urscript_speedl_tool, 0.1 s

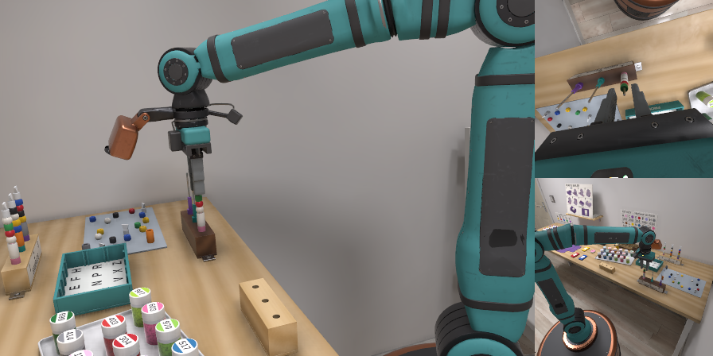R -152 239 882, 0 100 0, 33 0 -94, 27. Base. Camera 379, -1 25 97, 100 6 0

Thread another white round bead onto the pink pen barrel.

speedl(in_tool([-0.054, -0.080, -0.137, 0.00, 0.00, 0.00]), a=5)
rq_move(192)
set_base([0.000, 0.000, 0.00])
